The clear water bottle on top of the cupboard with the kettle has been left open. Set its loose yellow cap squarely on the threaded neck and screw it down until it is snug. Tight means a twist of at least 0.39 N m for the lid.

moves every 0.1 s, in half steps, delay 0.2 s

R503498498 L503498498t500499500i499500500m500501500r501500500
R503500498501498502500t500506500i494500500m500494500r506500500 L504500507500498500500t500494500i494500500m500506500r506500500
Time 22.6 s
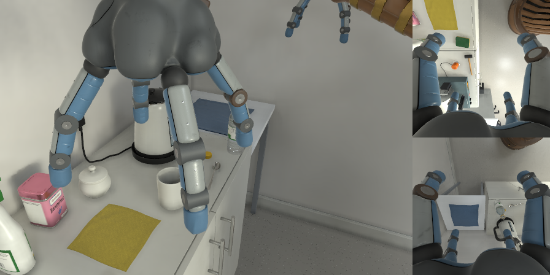C531 R587552501500600500408500461195t500390679i609500679m500609679r391500679e677523468 L485553325500600500592500539196t500610679i610500679m500390679r390500679e548502405

R502506496505494504500t500512500i489500500m500489500r511500500e508502504 L505504518500496500500t500488500i488500500m500512500r512500500
R499516496511488509500t500511500i489500500m500489500r511500500e526504514 L507510539500494500500t500489500i488500500m500512500r512500500
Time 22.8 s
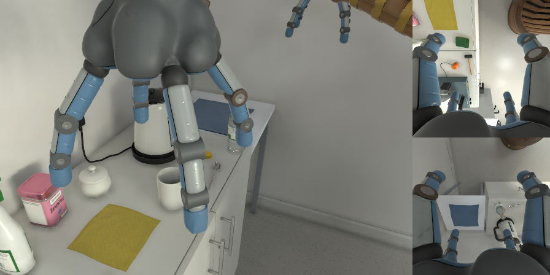C531 R587552501500600500408500461195t500391679i609500679m500609679r391500679e677523468 L485553325500600500592500539196t500609679i609500679m500391679r391500679e548502405

R497524495516482513500t500508500i489500500m500489500r511500500e547504519 L509516559500490500500t500491500i489500500m500511500r511500500
R496530493518478516500t500506500i489500500m500489500r511500500e553506522 L512520574500486500500t500495500i489500500m500511500r511500500
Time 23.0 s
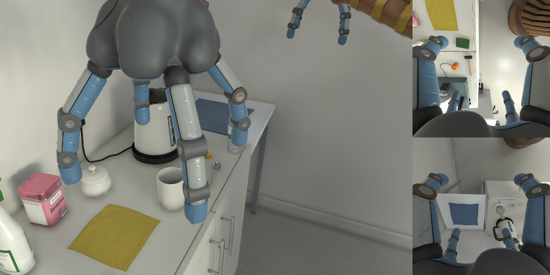C531 R586553501498600503409500458181t500400679i601500679m500601679r399500679e678523469 L486554328500600500591500541181t500600679i600500679m500400679r400500679e549503406

R494532492520476518500t500505500i489500500m500489500r511500500e556518522 L513522580501486502500t500495500i489500500m500511500r511500500e560510539
R492536491521476520500t500506500i496500500m500496500r504500500e552534520 L512524581501486502500t500494500i489500500m500511500r511500500e568494536
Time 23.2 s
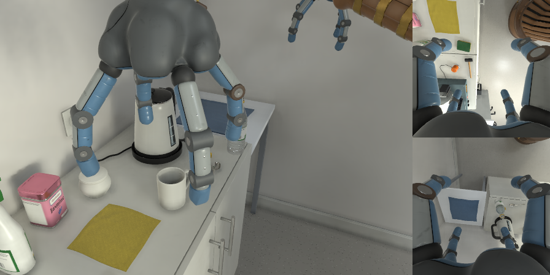C531 R585556501493599510413498451171t500404679i595500679m500595679r405500679e684524471 L486556336500600500589500545170t500595679i594500679m500406679r406500679e553506410

R492534491521476520500t500507500i497500500m500497500r503500500 L512522581500486500500t500493500i489500500m500511500r511500500e562510535
R493534493521476520500t500498500i496500500m500496500r504500500 L509522581500486500500t500492500i489500500m500511500r511500500e550528531
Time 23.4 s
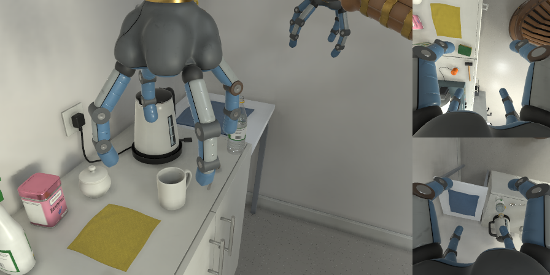C531 R584560500485597517418497443160t500408679i588500679m500588679r412500679e691525474 L487559345500600500587500550160t500592679i587500679m500413679r413500679e559507414

R493536493520476518500t500503501i486500500m500486500r514500500 L509524581501486502500t500492500i488500500m500512500r512500500e549534530
R493536493520474518500t500502500i499500500m500499500r501500500 L510524583503486501500t500491500i488500500m500512500r512500500e548534528
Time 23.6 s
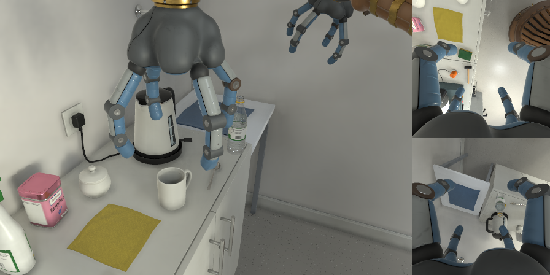C531 R582564500476594523424497435155t500412679i587500679m500587679r413500679e696529476 L488562354500600499583500555148t500587679i580500679m500420679r420500679e566508418

R493536493521474520500t500507500i497500500m500497500r503500500 L512522581502486499500t500491500i488500500m500512500r512500500e546532525
R494536495521476520500t500502499i507500500m500507500r493500500 L511522580500486500500t500491500i488500500m500512500r512500500e547532523
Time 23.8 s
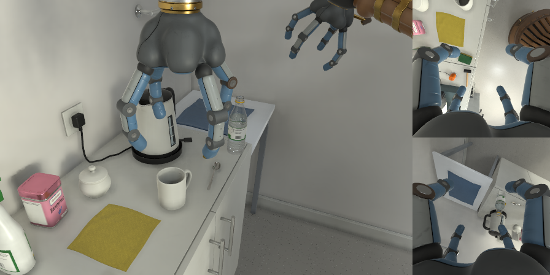C531 R581568499468591527430497428149t500411680i580500679m500580679r420500679e701534477 L489565363500600499580500560136t500582679i573500679m500427679r427500679e572511421

R493536493521476520500 L512524581501486502500t500491500i488500500m500512500r512500500e545532520
R493536493521476520500 L512524581503486501500t500489500i488500500m500512500r512500500e540528516
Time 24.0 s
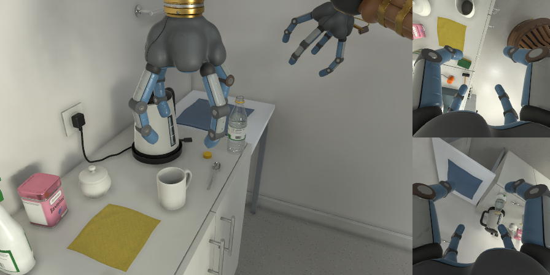C531 R579572499459586531438499421146t500415680i581500679m500581679r419500679e707539478 L490568373501600499577500564123t500576679i566500679m500434679r434500679e576515424

R493536493520476518500 L511524580503486501500t500488500i495500500m500505500r505500500e539528515
R493534493521476520500 L511522580501486502500t500488500i495500500m500505500r505500500e538526513
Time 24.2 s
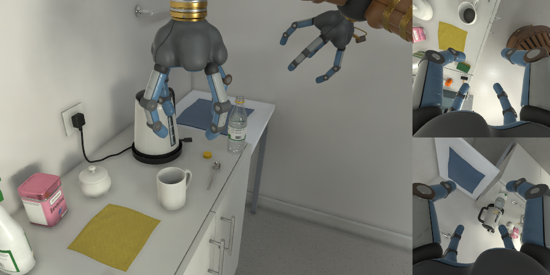C531 R578576499450580533446501416150t500415679i585500679m500585679r415500679e712545478 L491571382500600499573500569110t500570679i559500679m500441679r441500679e582518426

R493536493522476519500 L510522583501486502500t500488500e537524511
R494536495522476519500 L511522580503484501500t500498499i493500499m500507499r507500499e533522509
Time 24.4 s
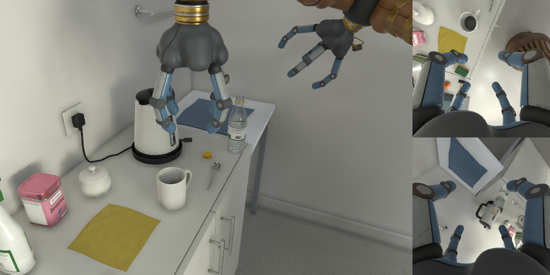C531 R576580498442574534454505412151t500415679i586500679m500586679r414500679e717551478 L492574391500600499569500573098t500562679i555500679m500445679r445500679e586521428

R492538496521476520500 L511524580503484501500t500493498i487500497m500513497r513500497e527524508
R492538496521474520500 L509524581500486500500t500497499i498500499m500502499r502500499e526520506
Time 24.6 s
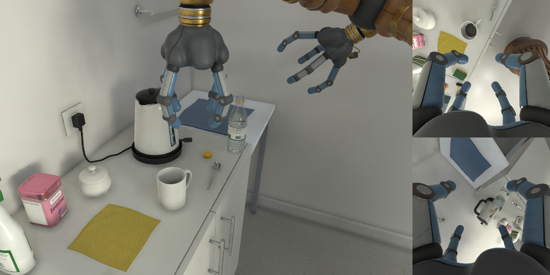C531 R575583497436568535459508409151t500415679i586500679m500586679r414500679e722557477 L493575398500600499566501575090t500557679i553500679m500447679r447500679e590523429

R492538496521474520500 L509524581501486502500t500492499i494500498m500506498r506500498
R492540496520476518500 L511524580503486501500t500500501i507500502m500493502r493500502
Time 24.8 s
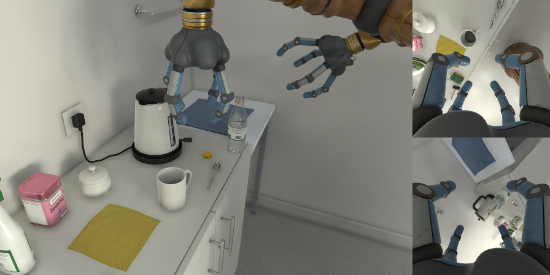C531 R573588497426559533470515406151t500415679i586500679m500586679r414500679e726564476 L494579409500600499559500580079t500553678i545500677m500455677r455500677e593526430

R491536497521476520500 L509524581503486501500
R489538495521476520500 L508524579503486501500e514514503
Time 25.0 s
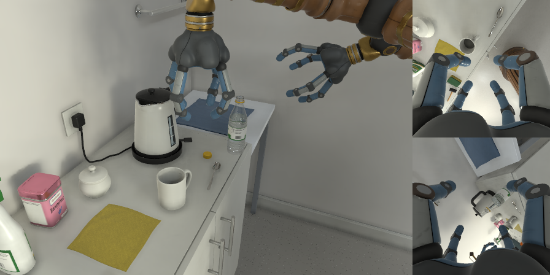C531 R572592496420551530478520405151t500415679i586500679m500586679r414500679e731571474 L495582419500600499555501584075t500550678i545500677m500455677r455500677e596528431

R491540497522476519500 L508524579501486502500i503500500m500497500r497500500e511512502
R488540496521476520500 L509522581501484502500e506512501
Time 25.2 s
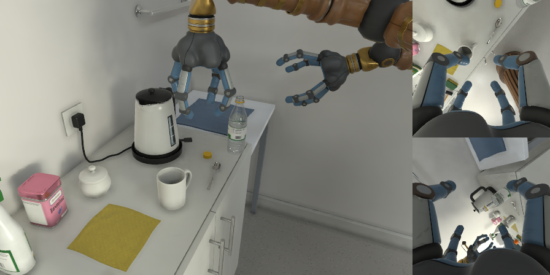C531 R570596496414543526485527405151t500415679i586500679m500586679r414500679e734576472 L496585428500600499550501587082t500552679i550500679m500450679r450500679e598530431

R486542497520476518500 L509524581503484501500e503516501
R485542496520476518500 L508524579503486501500e493514500
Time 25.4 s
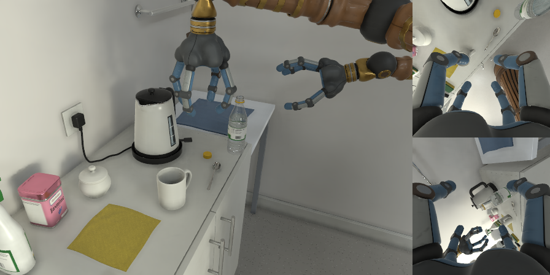C531 R569600495409535521492535407151t500415679i586500679m500586679r414500679e736579470 L497588437500600499545501589084t500552679i552500679m500448679r448500679e600531431

R483542497521476517500 L507524578503486501500e490512500
R481548496521476517500 L507528578503484501500e487518499
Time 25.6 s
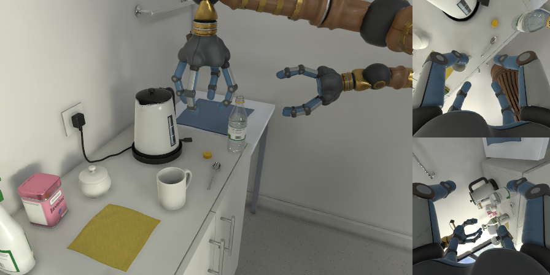C531 R567604495405527515498541409151t500415679i586500679m500586679r414500679e737579470 L498590447500600499539501592084t500552679i552500679m500448679r448500679e600532431

R479544497521476520500 L507530578503484501500e484516498
R474554494520476518500 L508544569503482501500e483520500
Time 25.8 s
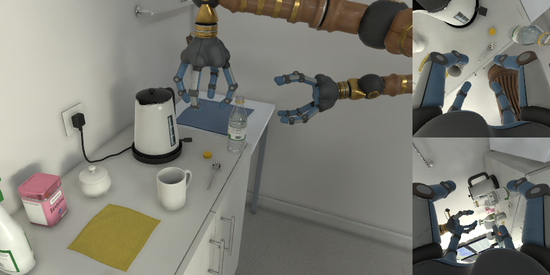C531 R565609494402520508503549413152t500415679i586500679m500586679r414500679e736576471 L498593455500600499534501594085t500552679i552500679m500448679r448500679e600534431

R468558492521476517500 L505554562501480502500
R466556489520476515500 L505556550501482502500
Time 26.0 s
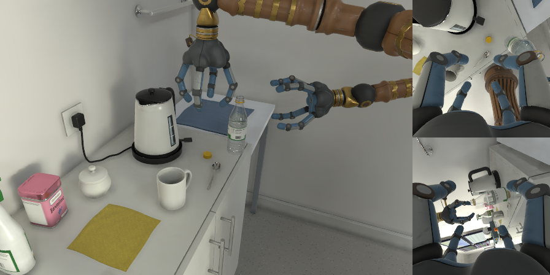C531 R562614494401512500507556417152t500415679i586500679m500586679r414500679e731572473 L499598464500600499527501596085t500552679i552500679m500448679r448500679e598535431

R468554488517480515500 L504558534503484501500
R474540491512486511500 L501548519503486501500
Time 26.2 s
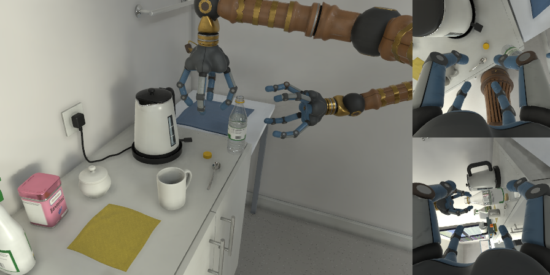C531 R558621493401506491511563423152t500415679i586500679m500586679r414500679e723572474 L500604471500600498520502598085t500552679i552500679m500448679r448500679e597538431

R486526493509490506500 L501530509503490501500
R494510495505496504500 L502512503
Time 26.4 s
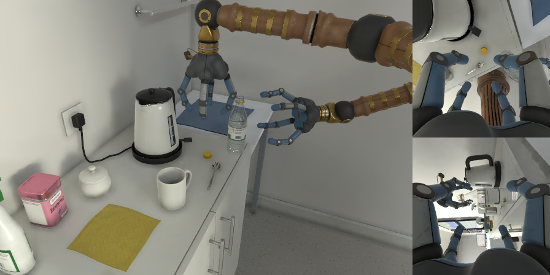C531 R555627492401502484513568428152t500415679i586500679m500586679r414500679e714575472 L500611475500600499514501599085t500552679i552500679m500448679r448500679e596541431

R498502497 L503502501
Le492494498
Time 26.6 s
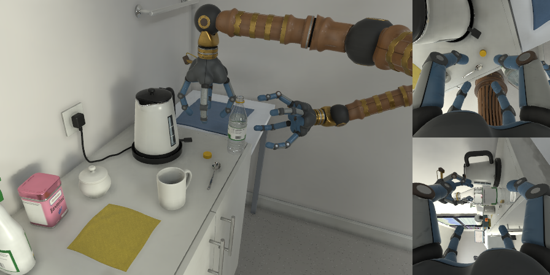C531 R553629491402500481514571431152t500415679i586500679m500586679r414500679e708577471 L500613476500600499511501599085t500552679i552500679m500448679r448500679e595543431

R502498499
hold
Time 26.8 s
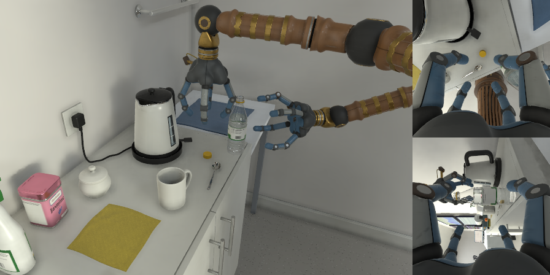C531 R553629491402500481513571431152t500415679i586500679m500586679r414500679e708578470 L500614476500600500511500599085t500552679i552500679m500448679r448500679e595544431

hold
hold
